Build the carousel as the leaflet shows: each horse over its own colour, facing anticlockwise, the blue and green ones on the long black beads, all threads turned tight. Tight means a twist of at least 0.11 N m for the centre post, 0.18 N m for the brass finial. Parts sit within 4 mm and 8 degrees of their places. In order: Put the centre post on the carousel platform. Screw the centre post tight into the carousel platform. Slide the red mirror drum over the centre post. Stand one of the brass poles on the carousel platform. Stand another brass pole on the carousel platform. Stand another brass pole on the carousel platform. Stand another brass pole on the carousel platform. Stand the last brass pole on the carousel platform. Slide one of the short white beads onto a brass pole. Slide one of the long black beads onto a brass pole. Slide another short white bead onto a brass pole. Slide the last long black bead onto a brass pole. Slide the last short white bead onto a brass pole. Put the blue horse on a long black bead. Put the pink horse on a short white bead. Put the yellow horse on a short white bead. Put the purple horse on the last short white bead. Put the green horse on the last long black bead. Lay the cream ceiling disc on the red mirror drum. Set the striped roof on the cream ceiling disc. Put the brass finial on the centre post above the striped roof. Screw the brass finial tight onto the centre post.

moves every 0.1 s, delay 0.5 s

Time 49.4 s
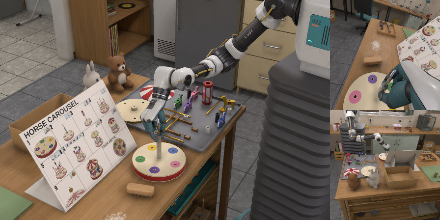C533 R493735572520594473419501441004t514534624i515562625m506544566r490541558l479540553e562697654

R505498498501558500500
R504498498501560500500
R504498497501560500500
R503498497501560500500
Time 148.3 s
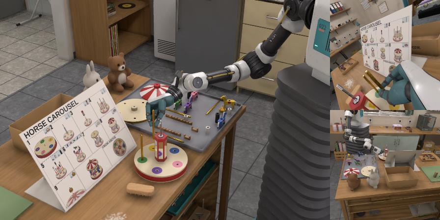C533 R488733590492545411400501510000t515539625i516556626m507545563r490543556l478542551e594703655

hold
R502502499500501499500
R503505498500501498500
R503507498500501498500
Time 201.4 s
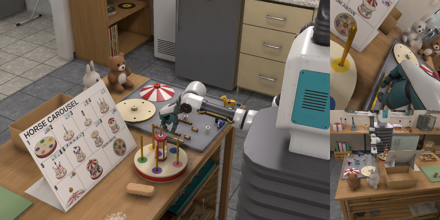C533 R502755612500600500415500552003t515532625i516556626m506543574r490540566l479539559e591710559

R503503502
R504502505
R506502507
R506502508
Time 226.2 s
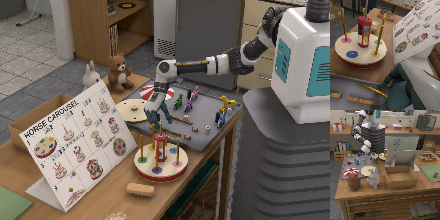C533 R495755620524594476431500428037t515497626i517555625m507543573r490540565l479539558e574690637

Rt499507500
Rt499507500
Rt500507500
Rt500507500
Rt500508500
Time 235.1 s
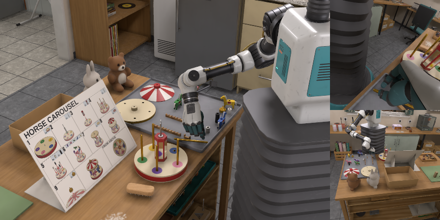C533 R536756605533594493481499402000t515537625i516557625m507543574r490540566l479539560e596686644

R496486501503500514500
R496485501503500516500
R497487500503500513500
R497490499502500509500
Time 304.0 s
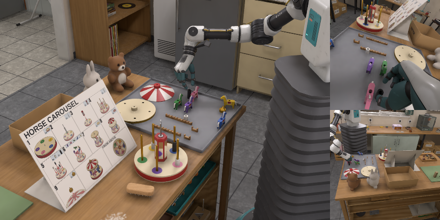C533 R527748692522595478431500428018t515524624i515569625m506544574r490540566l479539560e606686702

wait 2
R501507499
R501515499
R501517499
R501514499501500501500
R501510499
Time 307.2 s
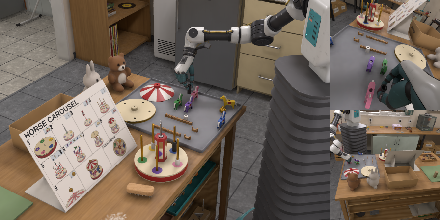C533 R527748692522595479431500428005t515532624i516560625m506544568r490540560l479540555e606687701

R489455476499497500500m500501498r499501499l500501499
R492466483500497500500
R495479489
R499490495r500502499
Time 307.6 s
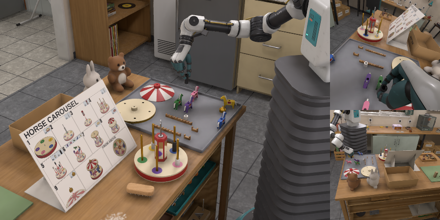C533 R522729683523595480434500425005t515532624i516560625m506544565r490541557l479541552e605684704

hold
R501498499
hold
B500500501
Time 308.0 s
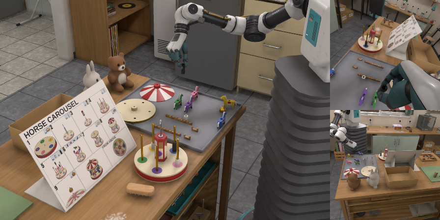C533 R518713675524595481437500422006t515532624i516560625m506545563r490542556l478542551e598682701

B503502508
B509506520
B516510535
R497500496 B522514548
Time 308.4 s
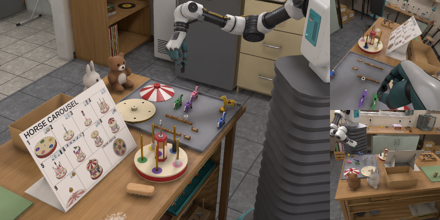C533 R518712675524595481438500422006t515532624i516560625m506545563r490543556l478542551e597682701

B526517559
B529520566
B531522572
B531522572
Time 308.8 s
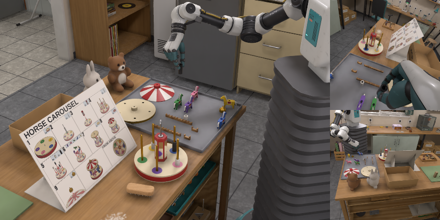C533 R514712668524595481441499420006t515532624i516560625m506545563r490543556l478542551e593682698

R502498500500500500500 B530521571
B528520568
B525518559
B521514548
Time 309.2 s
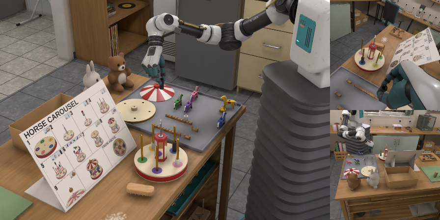C533 R493712633528595486456500410006t515532624i516560625m506545563r490543556l478542551e568682679

R503497501 B516510536
B509506522
hold
hold
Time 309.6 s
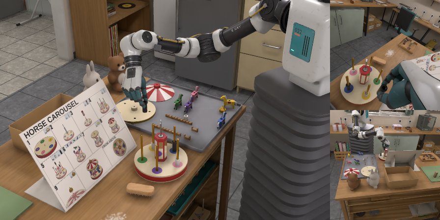C533 R479712590530595492476500403006t515532624i516560625m506545563r490543556l478542551e543682651

hold
hold
hold
hold
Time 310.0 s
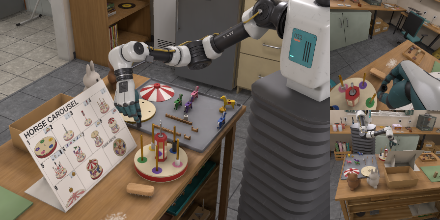C533 R475712570531595496485500401006t515532624i516560625m506545563r490543556l478542551e532682634

R501499498
hold
hold
R504504498
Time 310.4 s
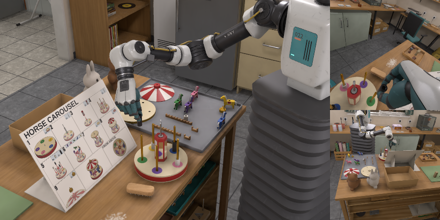C533 R476712572531595495485500401006t515532624i516560625m506545563r490543556l478542551e532682634

R506511496
R506515495499499499500
R504513497t502509497i501492498
R503508498500500500500
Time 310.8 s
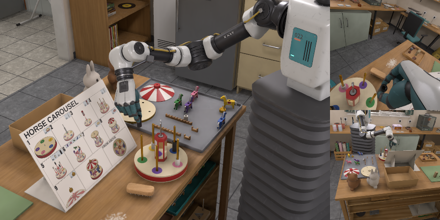C533 R476712571531595495485500401006t515532624i516560625m506545563r490543556l478542551e532682633

hold
hold
hold
R501502499
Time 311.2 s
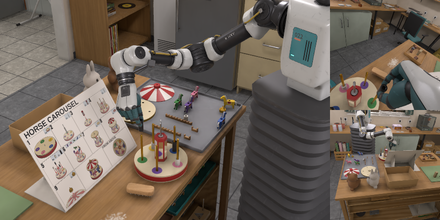C533 R477717570532595495486499401006t515532624i516560625m506545563r490543556l478542551e533684632

R500507499499500501500
R501510499
R501513500
R501522500
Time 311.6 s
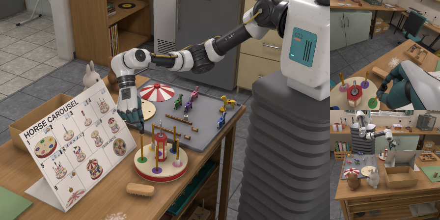C533 R477718570531595495485499401005t516533624i515561626m506545563r490543556l478542551e534685632

R501532499
R501538499
R502540499
R501538500
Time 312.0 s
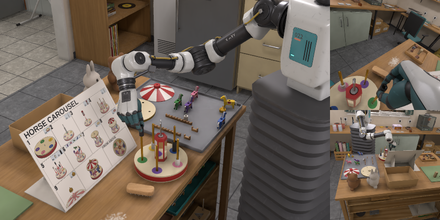C533 R477723569531595494485498401005t516533624i515561626m506545563r490543556l478542551e535687631

R501535500t500508498
R501526500
R502515499
R501506500
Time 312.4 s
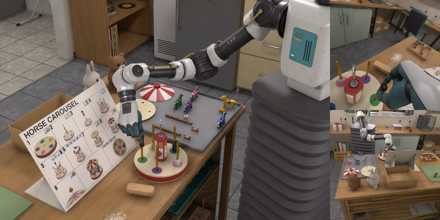C533 R477737569531595494485498401005t516533624i515561626m506545563r490543556l478542551e537691626

hold
hold
hold
Rt500504499i501495499
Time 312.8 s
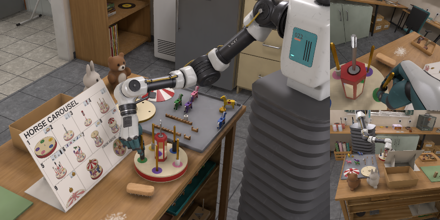C533 R477748569531595494485498401006t516533624i515561626m506545563r490543556l478542551e538693622

Rt500501500i500499500
Rt500498500i500502500
Rt500496500i499504500
Rt500494500i500507500m500500502r500499502l500499501
Ri500505499m500501504r500496503l500499503
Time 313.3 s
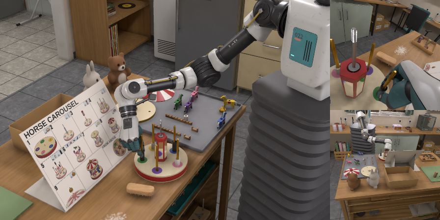C533 R477749569531595494485498401006t516533624i515561626m506545563r490543556l478542551e538693621

Rt500498500m500500505r500499505l500499503
Rm500498508r500499503l501499505
Ri500499500m500497505r500501505l500500503
Rm500499504l500500503
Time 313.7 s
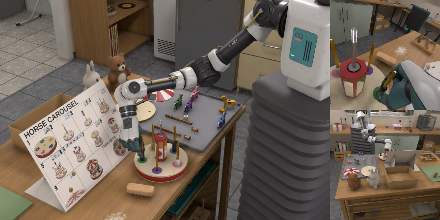C533 R477749569531595494485498401010t516529624i515564626m506545563r490543556l478542551e538693621

Rt499500500m500500502r500501503
Rm500500502r500500502
Rm500500502l501500501
R502496500t500498500i500502500
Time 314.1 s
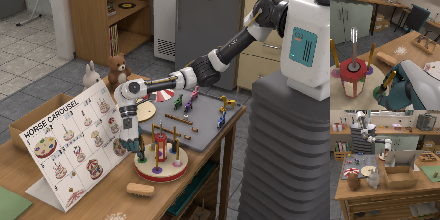C533 R477749569531595494485498401015t516526624i515568625m507544570r490541561l478540556e538693621

R501485500r500499501
R501472500l500499501
R501461500
R502456500
R501454500
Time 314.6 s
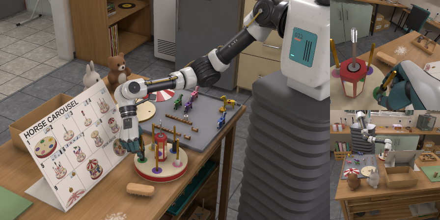C533 R477749569531595494485498401014t515526624i515567625m507543574r490541565l478540558e538693621

R502454500
R502454500500499500500
R504457504500497500500
R512473517500491500500
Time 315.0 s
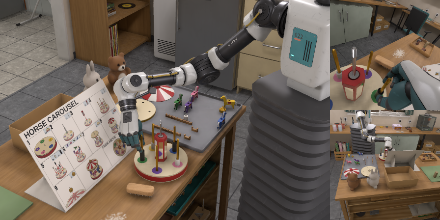C533 R477741569530595494485498401017t515524624i515569625m507543574r490540566l479539559e538692625

R521492532500485499500
R526509541500481499500
R527516544500479500500
R528520544500479500500
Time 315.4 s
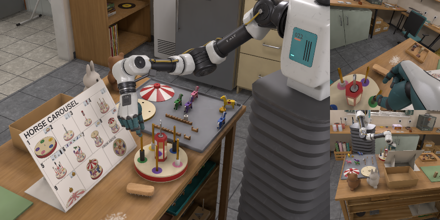C533 R477723570530595494486498401017t515524624i515569625m507543574r490540566l478539559e535687631

R529521543500479500500
R528521543500479500500
R528521542501479500500
R528521543501479500500
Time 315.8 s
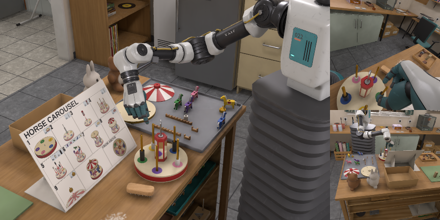C533 R485719582531595501507499400017t515524624i515569625m507543574r490540566l478539559e536678646

R528521543501479500500
R528520543500479500500
R528521543500479500500
R528520543501479500500
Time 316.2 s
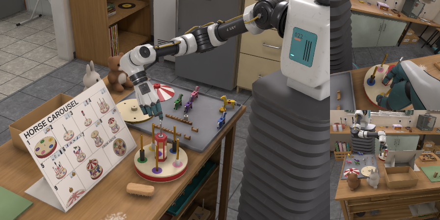C533 R494727598529595508532498405017t515524624i515569625m507543574r490540566l478539559e539674654

R527520543501479500500
R527520542501479500500
R526520540501481500500
R522519532501485500500
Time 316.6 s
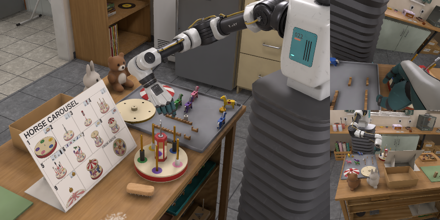C533 R505736616525595517557499418017t515524624i515569625m507543574r490540566l478539559e543668662

R515516522501489500500
R508510511500494500500
hold
hold
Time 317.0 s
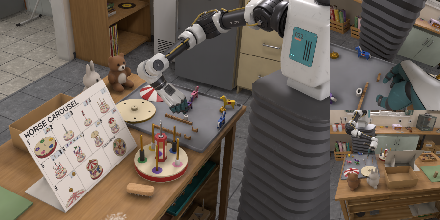C533 R515745634519595524578500438017t515524624i515569625m507543574r490540566l478539559e546663668

hold
hold
hold
R500498498
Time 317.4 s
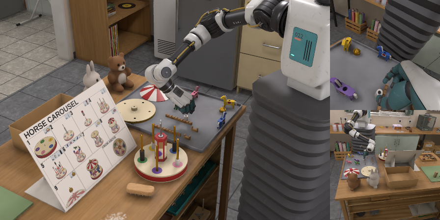C533 R522752644515595527587500451017t515524624i515569625m507543574r490540566l478539559e550664670

R500498497
hold
hold
hold
R500507500
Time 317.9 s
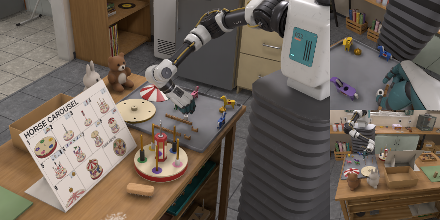C533 R522752644515595527588500452017t515524624i515569625m507543574r490540566l478539559e550664670

R499514500
R500517499500499500500
R500514499
R500510499
R500505499
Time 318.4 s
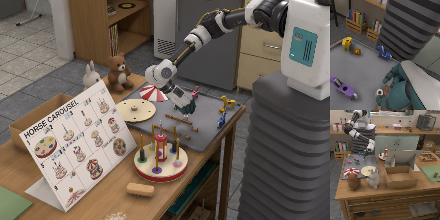C533 R522752644515595527588500452017t515524624i515569625m507543574r490540566l478539559e550664670

R500502499
hold
hold
hold
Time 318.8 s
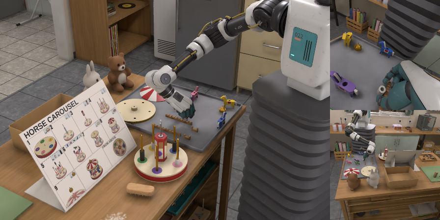C533 R521758644515595527588500452017t515524624i515569625m507543574r490540566l478539559e554674666

Rt500505500i500496500
hold
Rt500505500
Rt500504500i500496500
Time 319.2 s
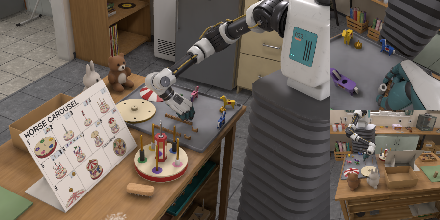C533 R521760644515595527588500452017t515524624i515569625m507543574r490540566l478539559e555677664

Rt500504500i500496500
Ri500496500
Rt500504500i500496500
Rt500502499i500498499
Rt501506498i501494498m500500498r500500498l501500499
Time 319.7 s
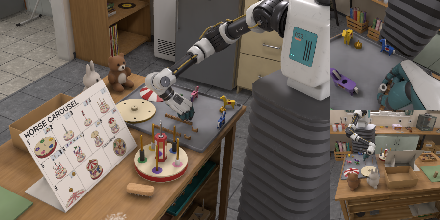C533 R521760644515595527588500452011t515529624i516566625m507543574r490540566l478539559e555677664

Rt500508497i501492497m500500497r500500497l501500497
R501495499m500500497
R501489499t500507498m500500497r500500497l501500497
R500482499m500500497r500500497
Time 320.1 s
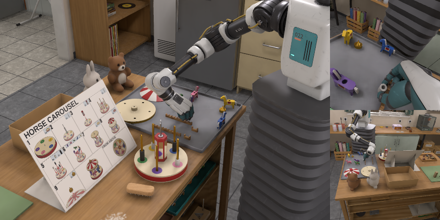C533 R521760644515595527588500452006t515532625i515563626m507543574r490540566l478539559e555677664

R500477499500501500500m500500497l500500498
R495473492500504500500m500500497r500500497l500500498
R487469481500509500500
R478467471500513500500m500500497r500501497l500501498
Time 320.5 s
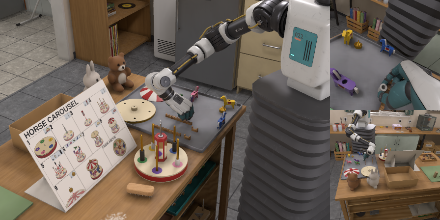C533 R521759644515595527588500452005t515533624i515561625m507543572r490540563l479539557e555676665

R473465465500516500500
R472465464500517499500m500500497l500501498
R473465464500517499500r499501499l500501499
R473466464500517500500
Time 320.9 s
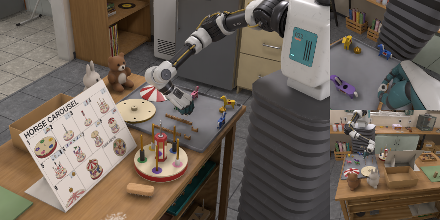C533 R520750642515595527586500450005t515533624i515561625m507544568r490540560l479539554e549663669

R473466463500517500500m500501499r499501499l500501499
R473466464500517500500
R472465464500517500500
R473465464500517500500r500502499
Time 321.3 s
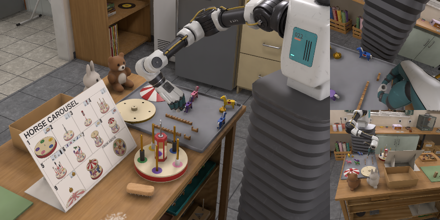C533 R511739631520595523575500434005t515533624i515561625m507544565r491541557l479540552e544661667

R473466463500518500500
R474467465500517500500
R475468466500516501500
R479472471500513501500
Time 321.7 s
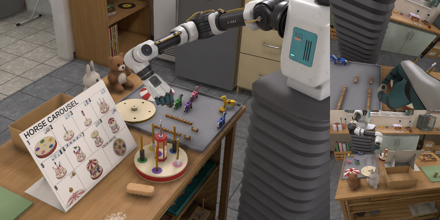C533 R500726616526595518558500419005t515533624i515561625m507544563r490542556l478542551e539663662

R485479478500510500500
R491487487499506500500
hold
R500497499500501501500
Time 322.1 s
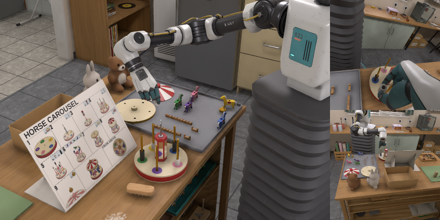C533 R489712602529595512537500407005t515533624i515561625m507545563r490543556l478542551e534668653

hold
hold
hold
hold
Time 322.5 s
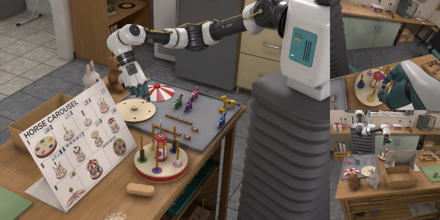C533 R482704593531595507524500403005t515533624i515561625m507545563r490543556l478542551e530670646

R502499499
R503499500
hold
hold
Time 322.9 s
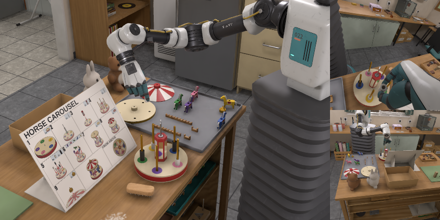C533 R482704593530595507523500403005t515533624i515561625m507545563r490543556l478542551e530670646

hold
B500500501
B498500509
B494499525
B489498542
B485498555
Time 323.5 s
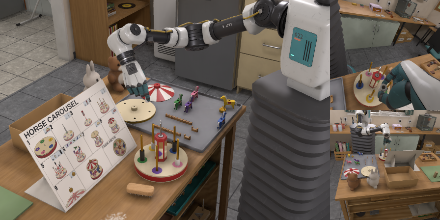C533 R482704593530595507523500403005t515533624i515561625m507545563r490543556l478542551e530669647

R502498501500500500500 B483497562
B483497566
B483497564
B485498556
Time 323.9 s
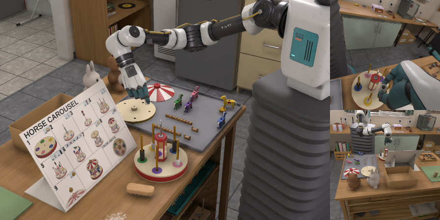C533 R482704587530595508528500404005t515533624i515561625m507545563r490543556l478542551e528669645

B489498544
R502498499 B493499528
B497500511
hold
